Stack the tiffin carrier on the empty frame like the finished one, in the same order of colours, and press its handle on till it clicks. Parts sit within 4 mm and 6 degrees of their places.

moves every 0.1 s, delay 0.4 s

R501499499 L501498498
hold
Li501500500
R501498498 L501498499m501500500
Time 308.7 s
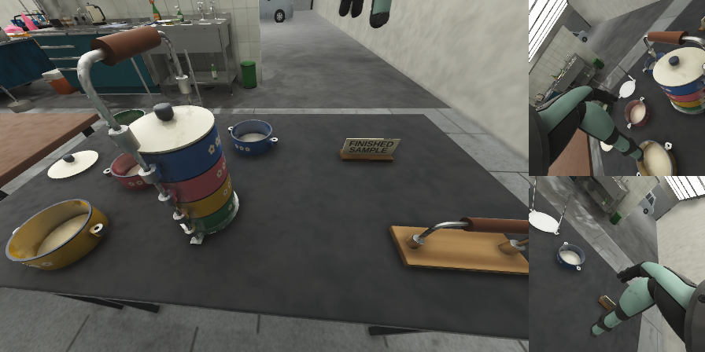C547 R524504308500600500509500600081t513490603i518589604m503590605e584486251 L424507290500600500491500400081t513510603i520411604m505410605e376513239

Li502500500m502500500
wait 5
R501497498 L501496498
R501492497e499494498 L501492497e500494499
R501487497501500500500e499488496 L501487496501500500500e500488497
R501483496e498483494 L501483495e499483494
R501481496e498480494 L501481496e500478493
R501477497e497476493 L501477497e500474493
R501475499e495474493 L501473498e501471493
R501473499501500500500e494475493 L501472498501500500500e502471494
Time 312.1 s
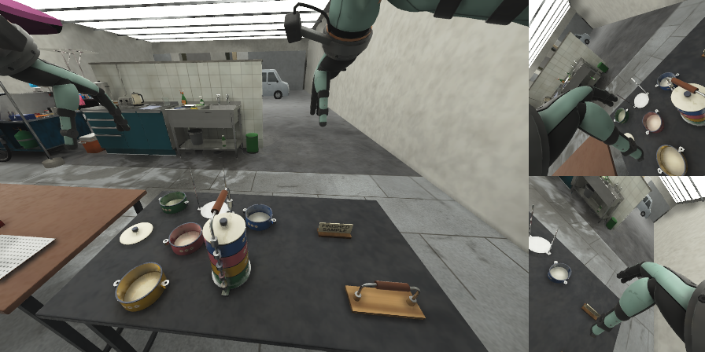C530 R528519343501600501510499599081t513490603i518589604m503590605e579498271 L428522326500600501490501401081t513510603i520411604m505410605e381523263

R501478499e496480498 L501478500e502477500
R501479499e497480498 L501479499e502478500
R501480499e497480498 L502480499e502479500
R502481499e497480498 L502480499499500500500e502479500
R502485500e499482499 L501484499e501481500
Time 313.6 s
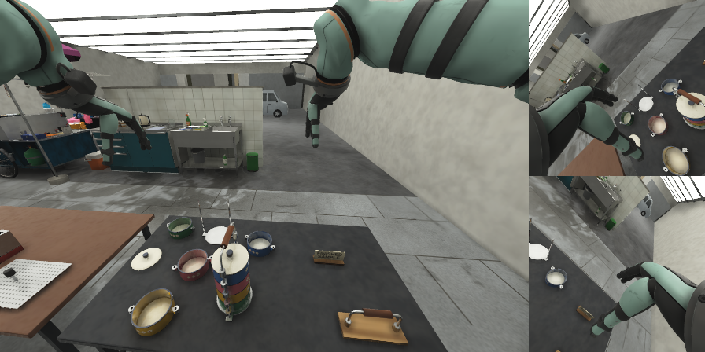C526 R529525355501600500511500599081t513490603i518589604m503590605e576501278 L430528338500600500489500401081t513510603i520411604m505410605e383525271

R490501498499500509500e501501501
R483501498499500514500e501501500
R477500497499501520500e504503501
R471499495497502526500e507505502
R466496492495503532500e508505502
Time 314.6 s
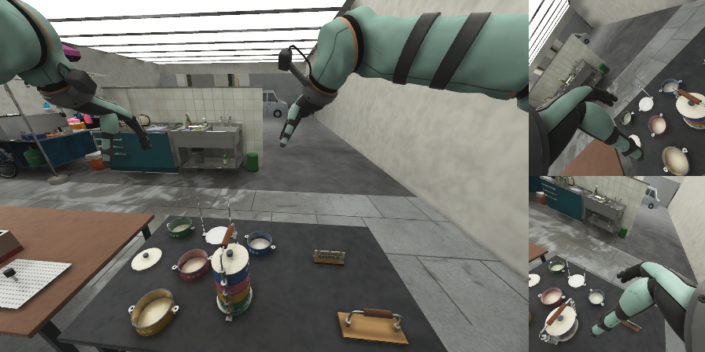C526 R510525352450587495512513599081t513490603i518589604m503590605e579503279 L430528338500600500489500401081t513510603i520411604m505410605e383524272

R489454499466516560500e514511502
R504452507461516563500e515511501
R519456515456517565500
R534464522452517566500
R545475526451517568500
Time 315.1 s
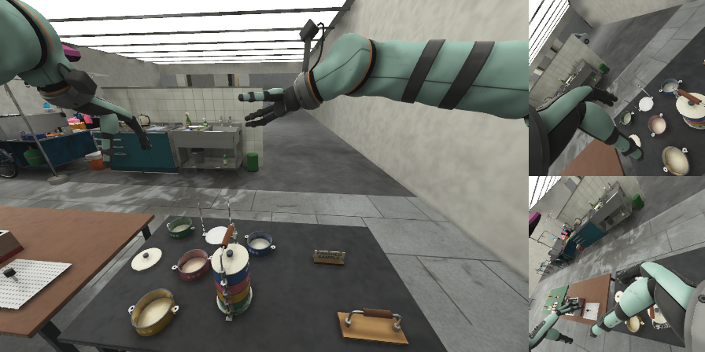C526 R491506348400504495498558582081t513490603i518589604m503590605e585506279 L430528338500600500489500401081t513510603i520411604m505410605e383524272

R554489526451517568500
R560504523452518567500
R562517516454519566500
R562527507457520564500
R561534498459520562500
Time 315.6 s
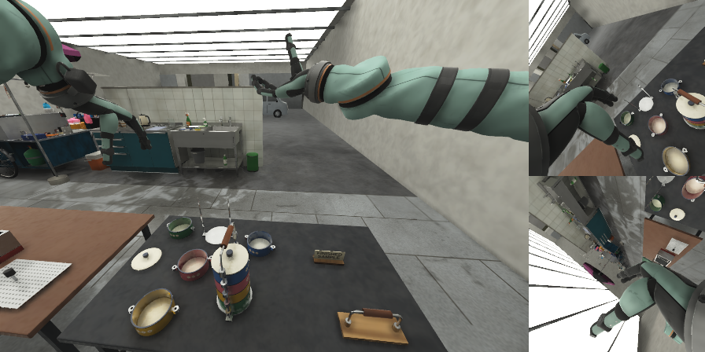C526 R508485362464429561429563531081t513490603i518589604m503590605e593511279 L430528338500600500489500401081t513510603i520411604m505410605e383524272

R559536488462521559500e520516494
R557536479465522554500e522519493
R553533472469521549500e524519489
R548528467472521544500e523516486
R542522465475520539500e521515485
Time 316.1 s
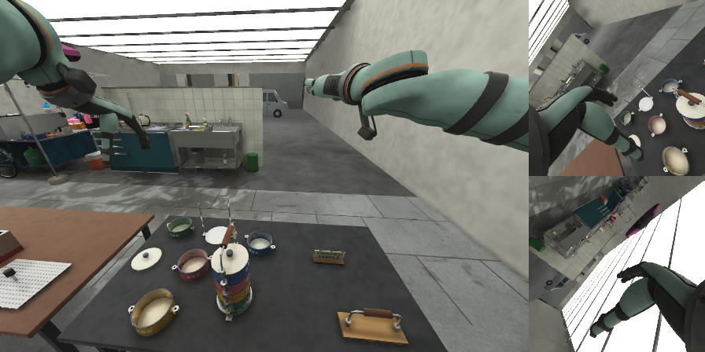C526 R544501368543511590412480544081t513490603i518589604m503590605e602518278 L430528338500600500489500401081t513510603i520411604m505410605e383524271

R536516464479518533500e519513484
R530512466482516527500e516511485
R525508469485514521500e513508486
R519505473488511517500e510506488
R515503478491509513500e508506491
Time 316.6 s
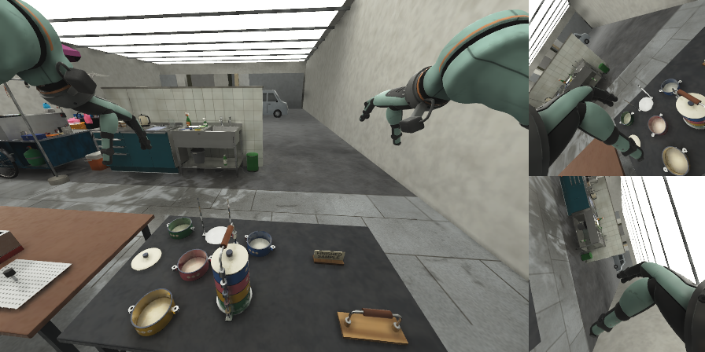C526 R567519353530580552462460583081t513490603i518589604m503590605e614528271 L430528338500600500489500401081t513510603i520411604m505410605e382524272

R511501483493507508500e505504494
R506500489496504505500e503502496
R503499494
hold
hold
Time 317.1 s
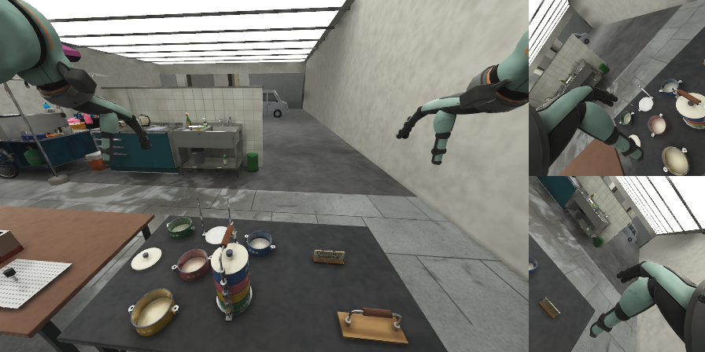C526 R579525337504597525497475597081t513490603i518589604m503590605e622533264 L430528338500600500489500401081t513510603i520411604m505410605e382524272

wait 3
R500497498
hold
R500498498
hold
hold
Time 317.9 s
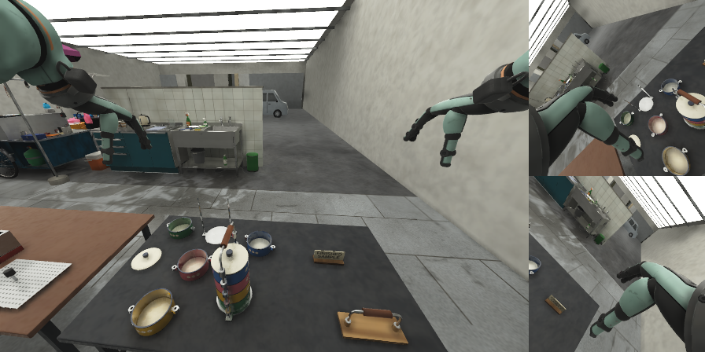C526 R580525334500598521502479598081t513490603i518589604m503590605e623533262 L430528338500600500489500401081t513510603i520411604m505410605e383524272

B501503498
B506512492
B512524483
B518535474
R489498505499500499500 B523544468
B527550464
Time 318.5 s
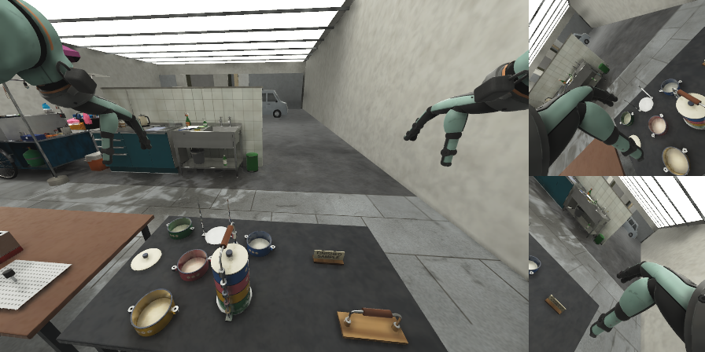C526 R580525334500598521502479598081t513490603i518589604m503590605e622533262 L430528338500600500489500401081t513510603i520411604m505410605e382524272

B529553461
B529552461
B526549464
B522542469
B518534475
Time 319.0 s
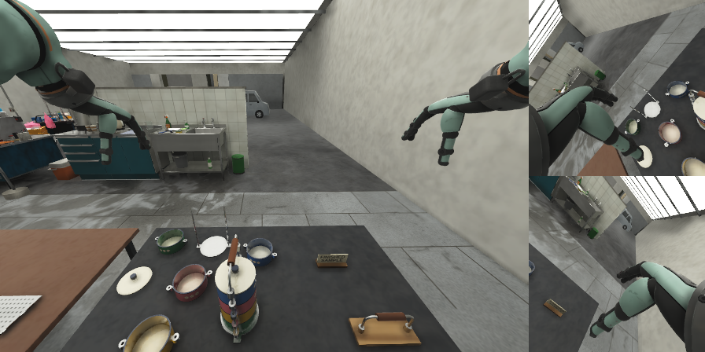C526 R579525334501598521502479598081t513490603i518589604m503590605e622532264 L429528339500600500490500401081t513510603i520411604m505410605e382525272

B512523483
B505511492
hold
hold
hold
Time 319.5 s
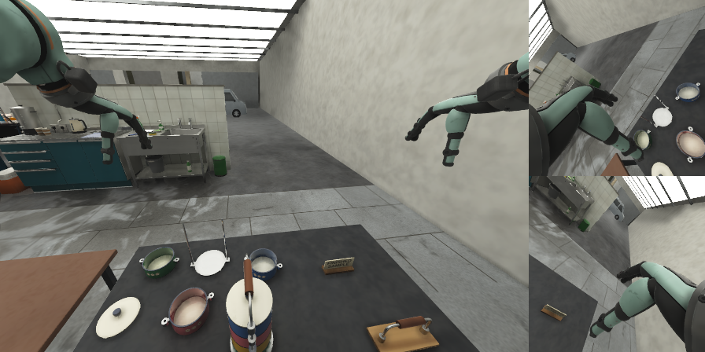C526 R581525333501598521502479598081t513490603i518589604m503590605e626533260 L431528338501600499489500401081t513510603i520411604m505410605e385524269

hold
hold
hold
hold
hold
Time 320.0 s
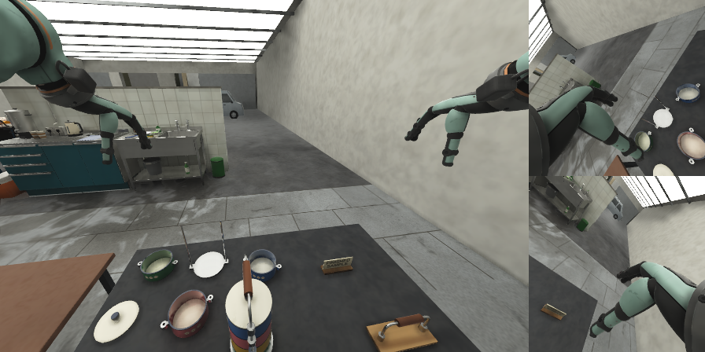C526 R580525334500598521502479598081t513490603i518589604m503590605e622533262 L430527338500600500489500401081t513510603i520411604m505410605e382524273

hold
L499509502t500499500i500504501m500502500
L494522509t500493501i500510501m500507500
L489534515t500488501i500514501m500512500
L486543519501499500500t500485501i500512500m500512500
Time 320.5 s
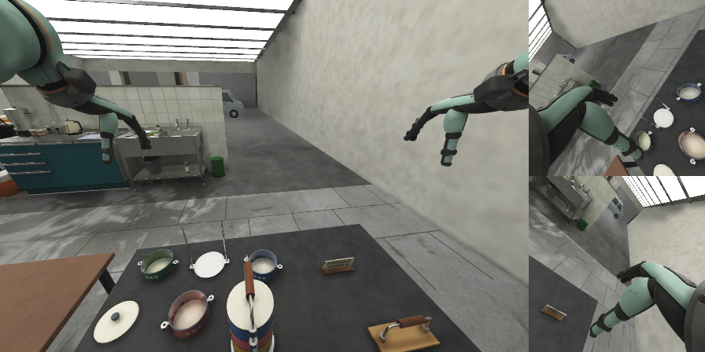C526 R580525334501598521502479598081t513490603i518589604m503590605e623533262 L430528338500600500489500401081t513510603i520411604m505410605e383524271

L484546520t500488500i500511500m500512500
L484546519502499500500t500489500i500511500m500512500
L483545518t500489500i500506500m500512500
L483545517502499500500t500495500i500505500m500505500
L482545516t500496500i500503500m500505500
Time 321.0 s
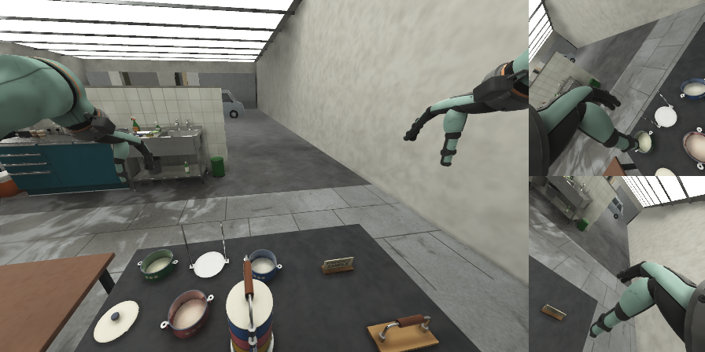C526 R580525334500598521502479598081t513490603i518589604m503590605e623533262 L426543345500600500490500400063t513499605i520425606m505422605e379530270

L480546515502499500500t500501500i500501500m500501500
L479546514502498500500t500491499i500505499m500505499
L479546511503498500500t500498500i500501500m500501500
L479547508t500493499i500504499m500504499
L479548506503499500500t500502500i500499500m500499500
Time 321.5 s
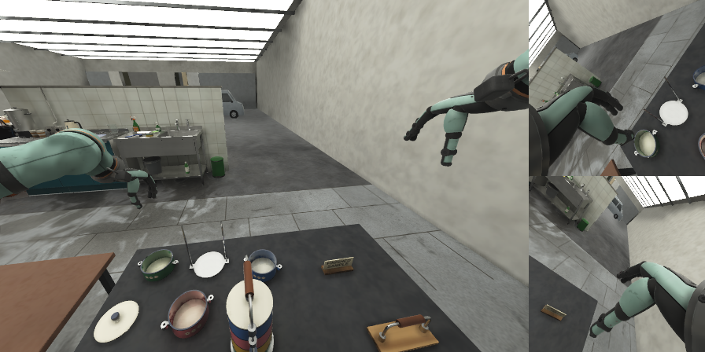C526 R580525334500598521502479598081t513490603i518589604m503590605e623533262 L416569356500600502492502400038t513486605i520436606m505435605e376537268

L481548504503498500500
L482548502503498500500e499513503
L482549500503498500500i500499500
L482549499503497500500
L483550497503497500500
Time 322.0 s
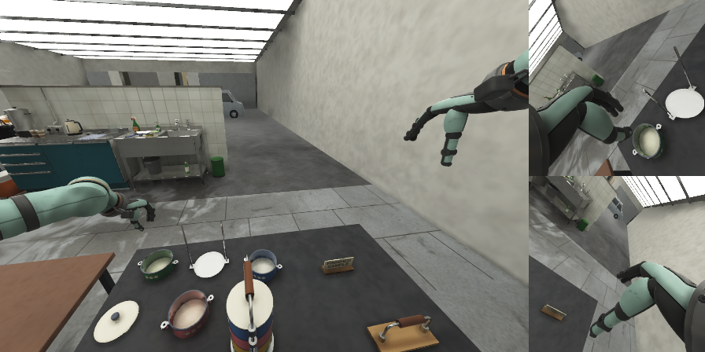C526 R580525334500598521502479598081t513490603i518589604m503590605e623533262 L403599362500600507495507400030t513482604i520439605m505439605e374545268

L484549496504498500500
L486548496504498500500
L488546496503497501500
L491538496503498501500
L494528497503498500500
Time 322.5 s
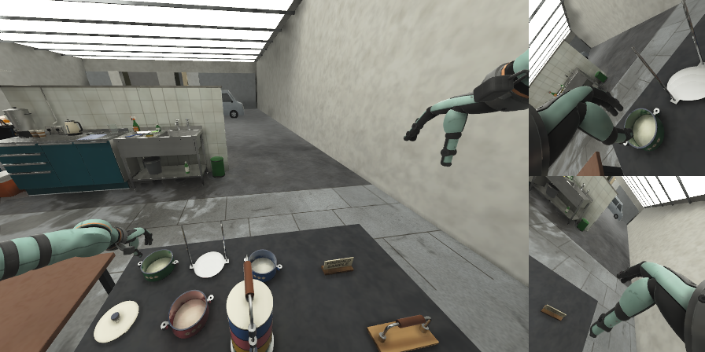C526 R580525334500598521502479598081t513490603i518589604m503590605e623533262 L393627363500599512499512401033t513484604i520438605m505437605e373554270

L496515499
L499505500
L501500499
hold
hold
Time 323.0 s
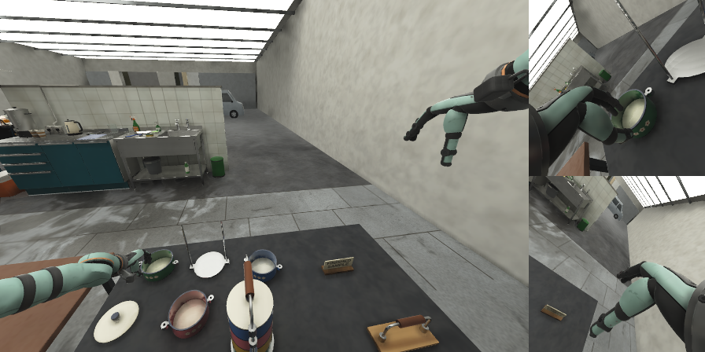C526 R580525334500598521502479598081t513490603i518589604m503590605e623533262 L388648361500599517502517401033t513484604i520438605m505437605e374569270

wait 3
L500496499
hold
L501498498
hold
L501498499
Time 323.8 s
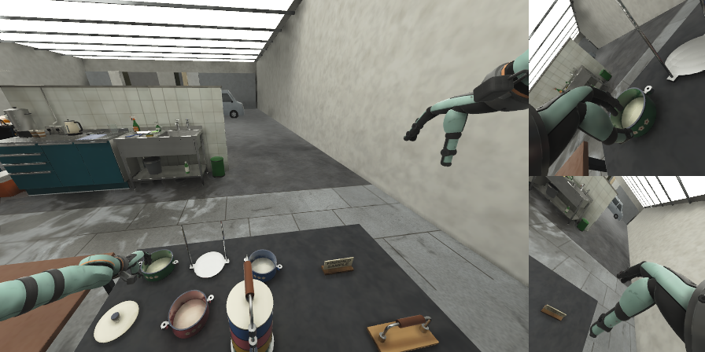C526 R580525334500598521502479598081t513490603i518589604m503590605e623533262 L388649361500599517503517402033t513484604i520438605m505437605e374571270

L501499500
L500506504
L499513510
L499519513
L499523512501500501500
L499524507
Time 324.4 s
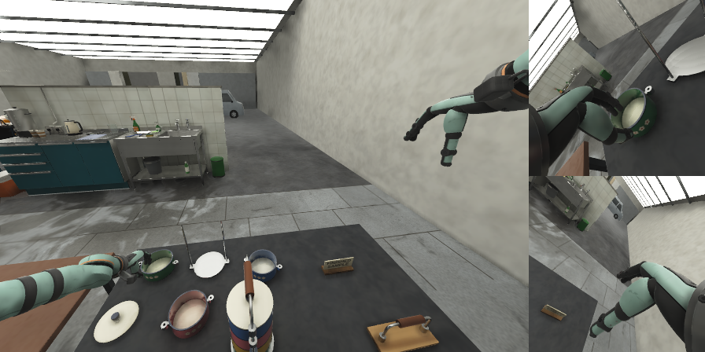C526 R580525334500598521502479598081t513490603i518589604m503590605e623533262 L388649362500599517503517402033t513484604i520438605m505437605e374571270

L500523501
L500520499
L500515499
L501508499
hold
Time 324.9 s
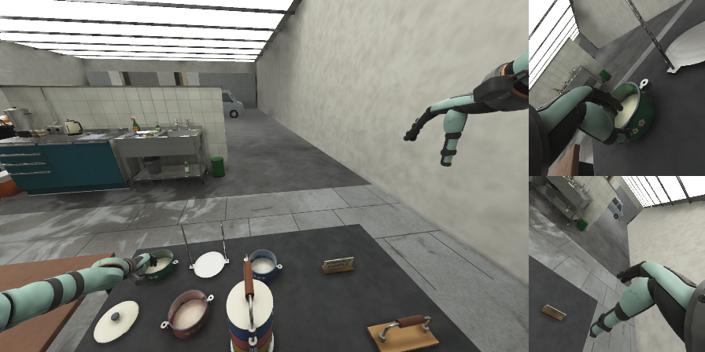C526 R580525334500598521502479598081t513490603i518589604m503590605e623533262 L387661367499598518503518402033t513484604i520438605m505437605e380580276

hold
Lt500498500i500501500m500501500
L500498498t500495500i500504500m500504500
hold
Lt500496500i500504500m500504500
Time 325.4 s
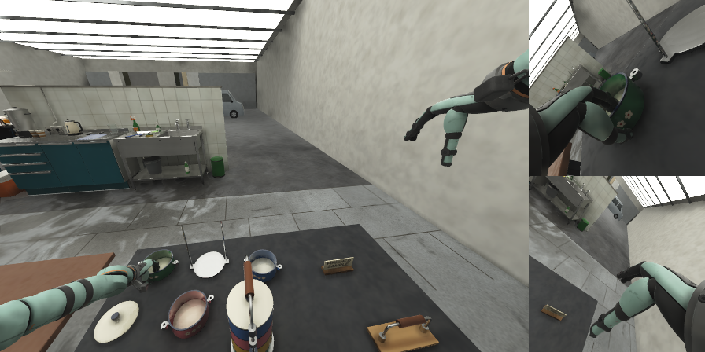C526 R580525334500598521502479598081t513490603i518589604m503590605e623533262 L387668368499598518503518402033t513484604i520438605m505437605e383586277

Lt500496500i500504500m500504500
Li500504500m500504500
Lt500496500i500504500m500504500
Li500504500m500504500
Lt500502500i500504500m500504500
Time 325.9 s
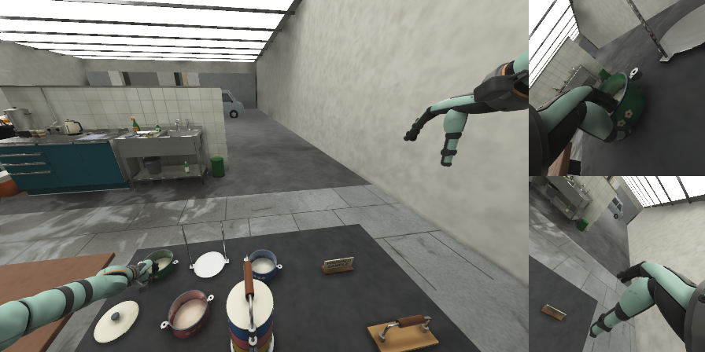C526 R580525334500598521502479598081t513490603i518589604m503590605e623533262 L387668367499598518503518402024t513479604i520442605m505442605e383586277

Li500504500m500504500
Li500504500m500504500
Lt500501500i500505500m500504500
Li500505500m500504500
Li500505500m500504500
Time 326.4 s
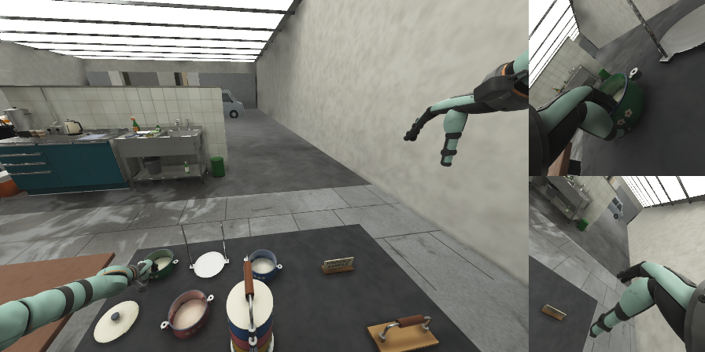C526 R580525334500598521502479598081t513490603i518589604m503590605e623533262 L387668367499598518503518402016t513477604i520448605m505448605e383586277

Li500505500m500505500
Lm500505500
Lt501488498i499505498m500503498
Lt500497500i500501500m500501500
Lt500495500
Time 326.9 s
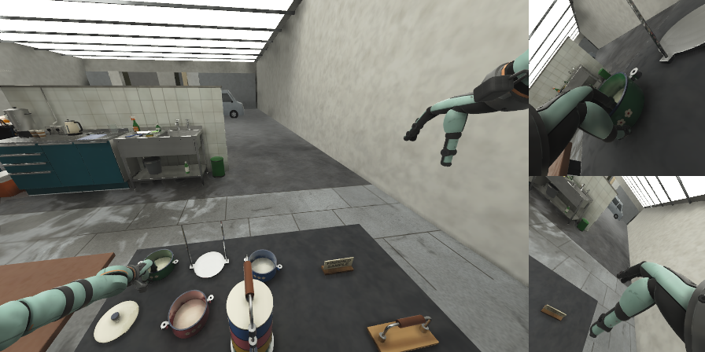C526 R580525334500598521502479598081t513490603i518589604m503590605e623533262 L387668367499598518503518402011t513478604i520455605m505454605e383586277

Lt501487496i498507497m499506497
Lt503470486i495516492m498514491
Lt506462476i493521488m498520486
L501498499
L502496499502500500500i493520488m497519487
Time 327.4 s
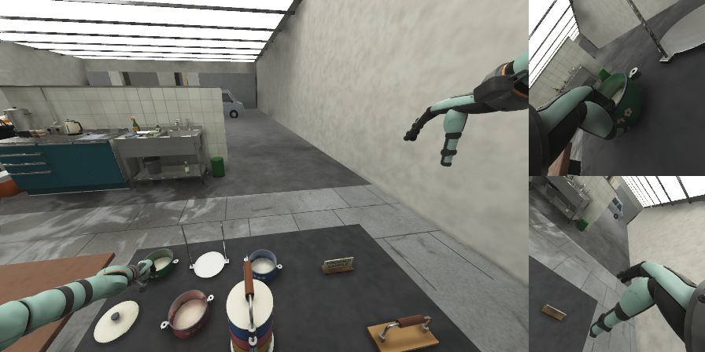C526 R580525334500598521502479598081t513490603i518589604m503590605e623533262 L387668367499598518503518402002t513473604i520458605m505458605e383586277

L501492498506500500500t506464477
L500484497508500500500
L499477497508500500500
L500470498506500500500
L501466499
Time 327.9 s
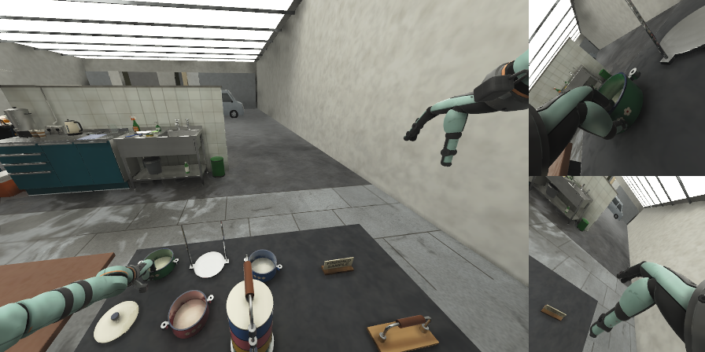C526 R580525334500598521502479598081t513490603i518589604m503590605e623533262 L387668367499598519503519402000t513469603i520460605m505460604e383587276

L501470500
L501477499
L500486499
L500493499
hold
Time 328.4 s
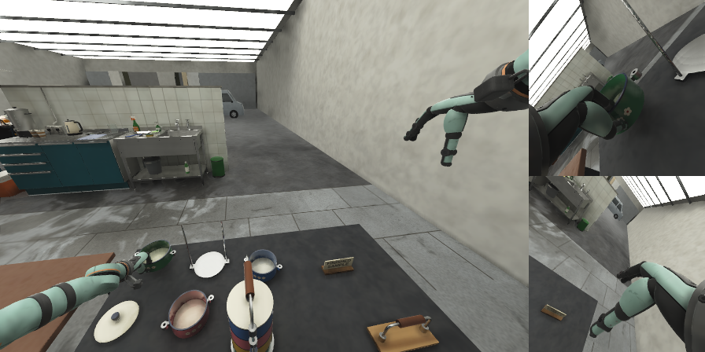C526 R580525334500598521502479598081t513490603i518589604m503590605e623533262 L387654367499596529503529404000t513469603i520460605m505460604e378586268

hold
hold
L502487503
L504476507e499483508
L506465512500499501500e499475510
L509456515500498501500
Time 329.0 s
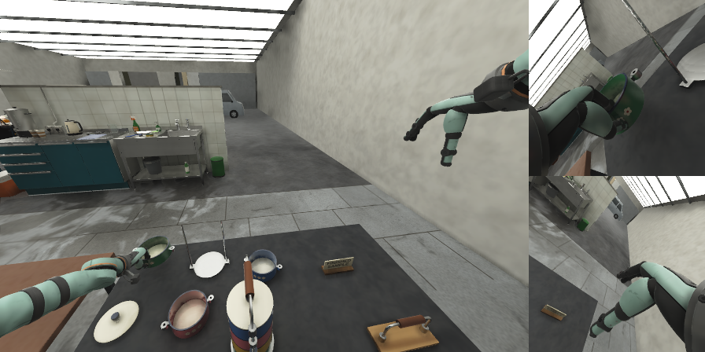C526 R580525334500598521502479598081t513490603i518589604m503590605e623533262 L387650367499596529503529404000t513469603i520460605m505460605e376581268

L512451516500498500500
L515449517500498500500
L518450516500498500500
L522451514500498500500
L528454511500498500500
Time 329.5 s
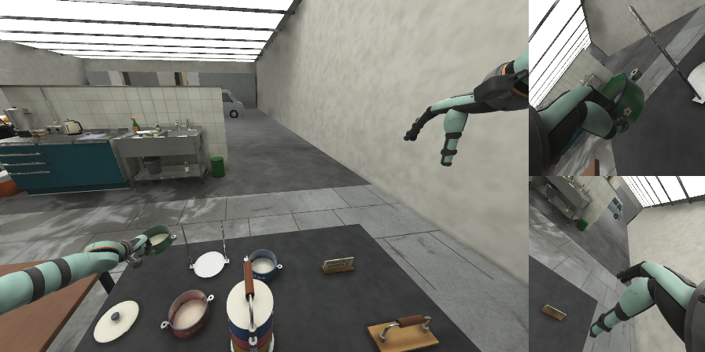C526 R580525334501598521502479598081t513490603i518589604m503590605e623533262 L389638372498596529503529404000t513469603i520460605m505460605e375572271

L534458508500498500500
L540464503500498500500
L545471497500498500500
L548482491500498500500e512497517
L549492486500498501500
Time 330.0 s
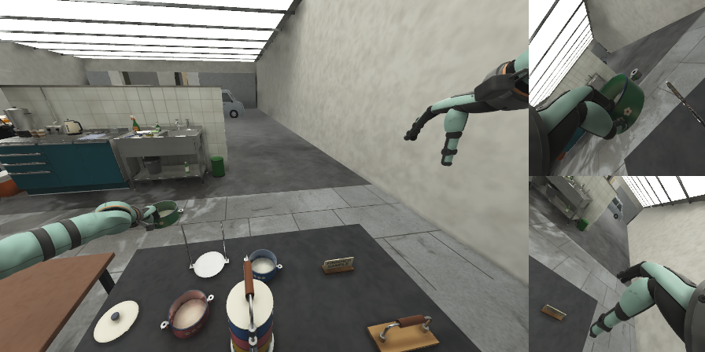C526 R580525334501598521502479598081t513490603i518589604m503590605e623532262 L399612381497596528507528404000t513469603i520460605m505460605e378562278

L548502482499498500500m497520485
L543510480499498500500
L533514482500498500500
L523515486
L513511491500499500500
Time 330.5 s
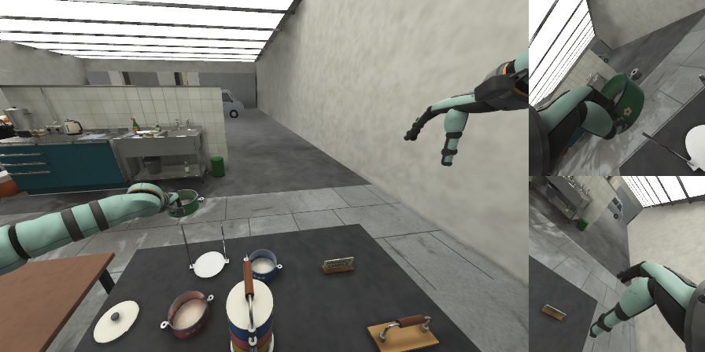C526 R580525334500598521502479598081t513490603i518589604m503590605e623532262 L425598379495596527512527404000t513469603i520460605m505460605e383560286

L505505495
L501502497
hold
hold
L500498499
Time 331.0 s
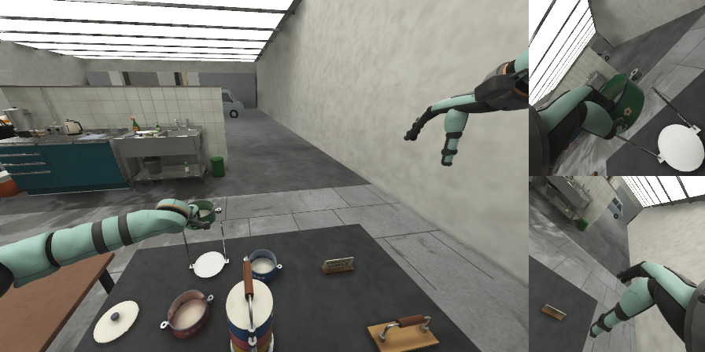C526 R580525334500598521502479598081t513490603i518589604m503590605e623532262 L441606371494596526515526405000t513470603i520460605m505460605e388565291

hold
hold
L500506499500500500500
L500513499
L500514498500501499500
L500512498
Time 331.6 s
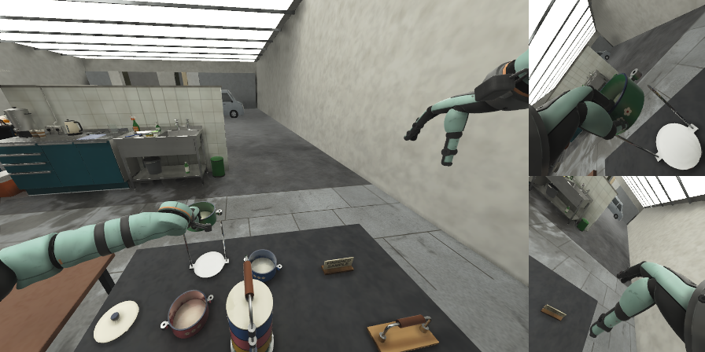C526 R580525334500598521502479598081t513490603i518589604m503590605e623532262 L441607371494597525515526405000t513470603i520460605m505460604e388566291

L499511499
L500510499
L500511498
L500512498
L500508499
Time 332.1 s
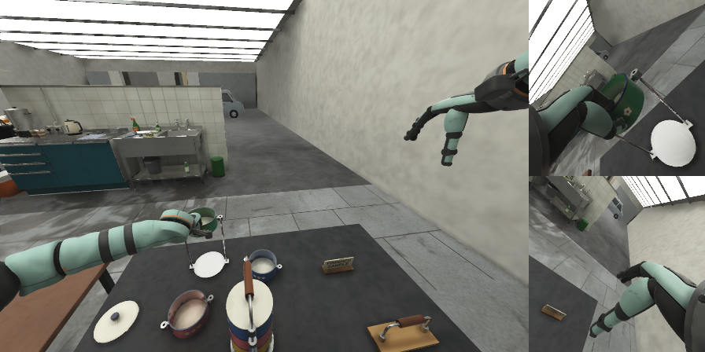C526 R580525334500598521502479598081t513490603i518589604m503590605e623532262 L441614371496597525514525404000t513470603i520460605m505460605e388569291

L500502499
L500499499
hold
hold
L500509498e503503502
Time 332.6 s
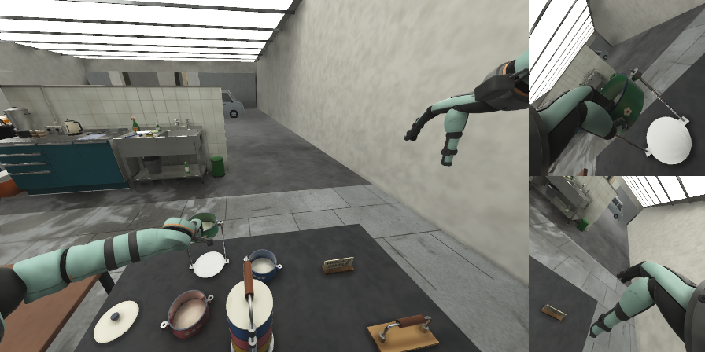C526 R580525334500598521502479598081t513490603i518589604m503590605e623532262 L441620371496597525514525404000t513470603i520460605m505460604e389573290

L500522498e504509501
L500532499
L500540499
L500544498
L500544498501500501500
L500544498e512523500
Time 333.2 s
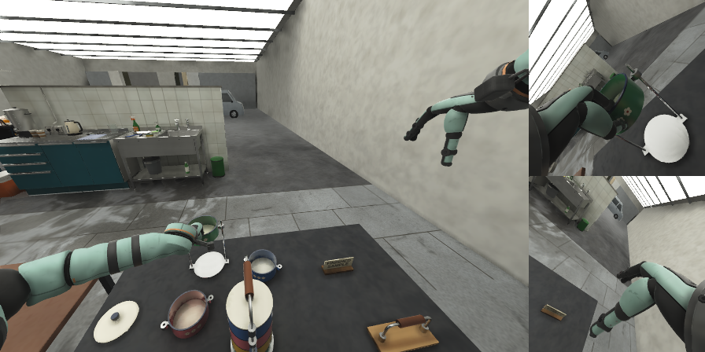C526 R580525334500598521502479598081t513490603i518589604m503590605e623533262 L441626371495597525514525404000t513470603i520460605m505460604e389575291

L500543498
L500536499
L499530498
L500520498
L500512499t506471485i495515492m498516489
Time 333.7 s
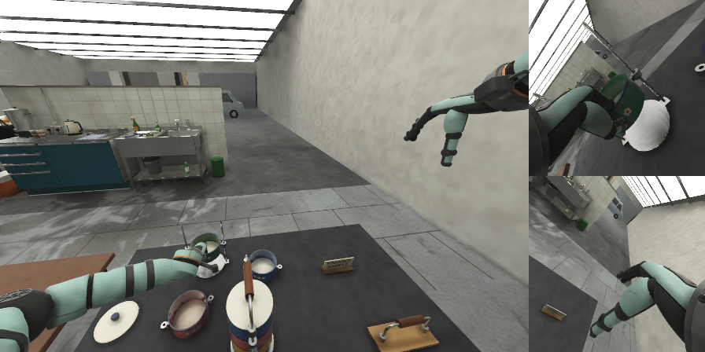C526 R580525334500598521502479598081t513490603i518589604m503590605e623533262 L441650371495597525514525404000t513470603i520460605m505460604e395588290

L500504499t502489497i498505498m499506497
L500500499t500501500i500499500m500499500
hold
Lt500501499i500499499m500499499
Lt500502500i500498500m500498500
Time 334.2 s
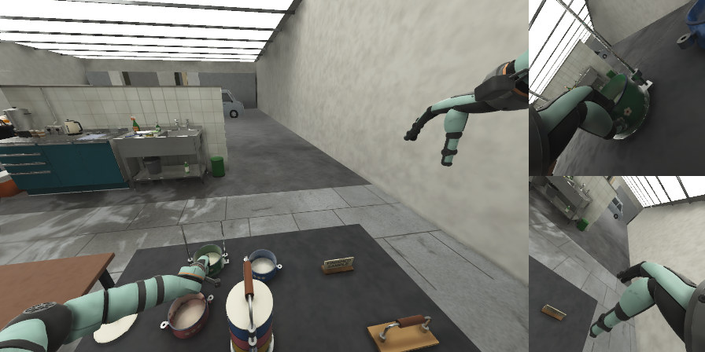C526 R580525334500598521502479598081t513490603i518589604m503590605e623532262 L441666371495597525514526404000t513470603i520460605m505460605e400597289

Lt500505500i500493500m500493500
L499498499t500511501i500484500m500485500
Lt500514501i500482500m500482500
Lt500509500
Lt500503500
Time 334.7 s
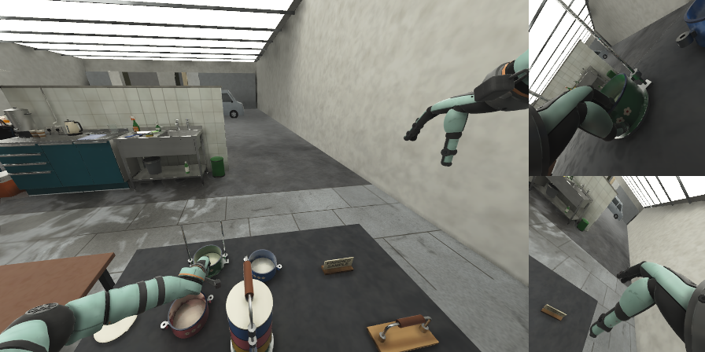C526 R580525334500598521502479598081t513490603i518589604m503590605e623533262 L441666371495597525514526404002t512472603i520458605m505458605e400597289

Lt500499500
hold
hold
hold
L500487499
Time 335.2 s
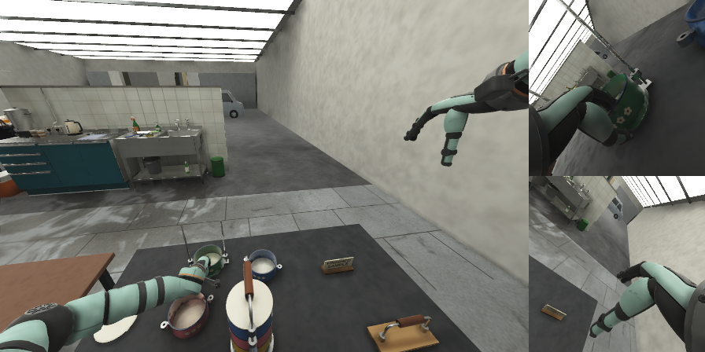C526 R580525334500598521502479598081t513490603i518589604m503590605e623533262 L441666371495597525514526404034t512485604i520439605m505438605e400597289

L500474498e491485503
L498466493500501500500
L495462487499503500500
L492462476499506500500
L489465465499507499500
L487468459498507499500e469467477
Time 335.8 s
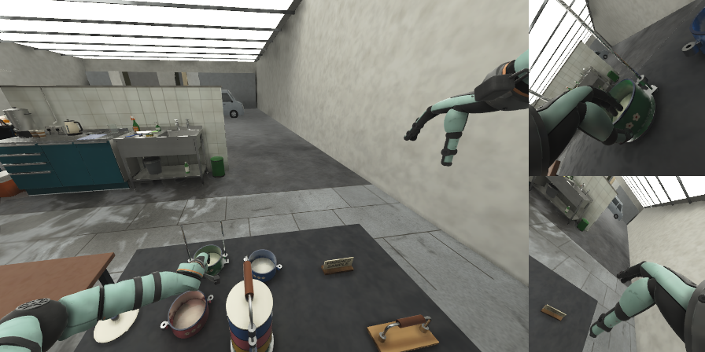C526 R580525334500598521502479598081t513490603i518589604m503590605e623532262 L441659370495597526514526404034t512484604i520438605m505438605e398594289

L487470458498507500500e472464476
L488474461498507500500
L489478465499505500500
L493483473499503500500
L496489482499502500500
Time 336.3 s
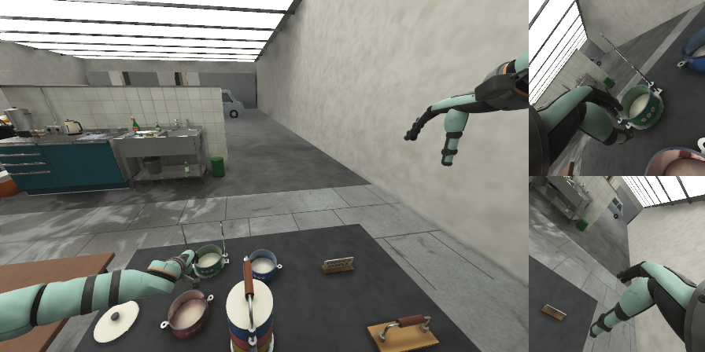C526 R580525334500598521502479598081t513490603i518589604m503590605e623532262 L436640354498597524503524403034t512484604i520438605m505438605e382579281

L498494491
hold
hold
hold
hold
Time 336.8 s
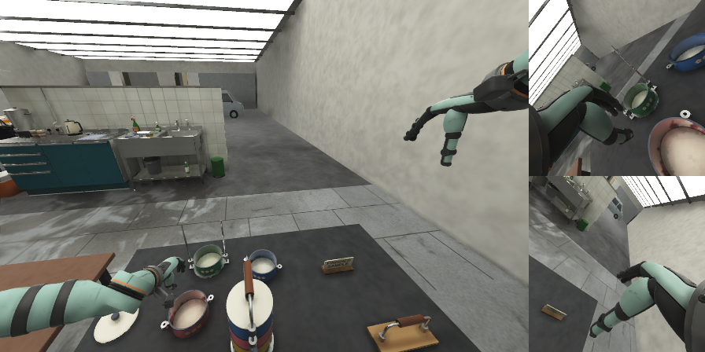C526 R580525334500598521502479598081t513490603i518589604m503590605e623533262 L432631340499597523496523403034t512484604i520438605m505438605e373566270

hold
B501496505
B503484519
L502498499500501500500 B506468537
B509458549
L509496499500500501500 B509457550
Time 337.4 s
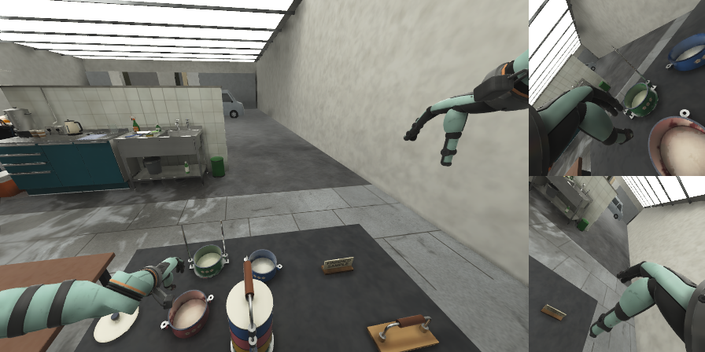C526 R580525334500598521502479598081t513490603i518589604m503590605e623533262 L432631340500597523496523403034t512484604i520438605m505438605e373565269

B507464541
B504479525
hold
L486502499
hold
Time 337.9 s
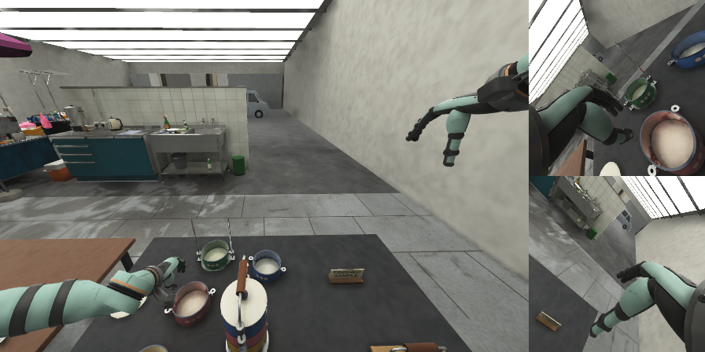C526 R582525334500598521502479598081t513490603i518589604m503590605e623533262 L433631340500597523496523403034t512484604i520438605m505438605e373565270

hold
hold
hold
hold
hold
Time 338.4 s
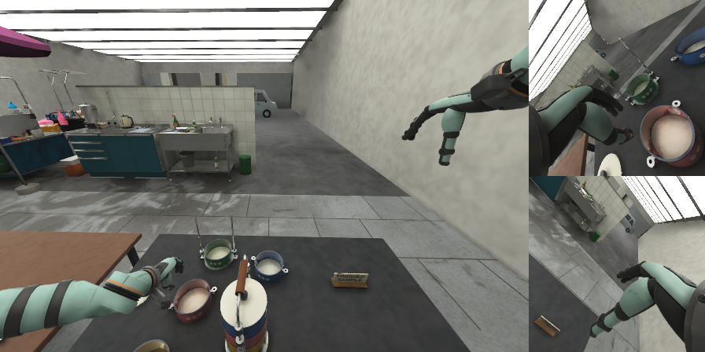C526 R579524334501598521501479598081t513490603i518589604m503590605e624532262 L432632340501597523496523403034t512484604i520438605m505438605e375564268

hold
hold
L488498504500502500500
L477497509500504500500
L465502510499505500500
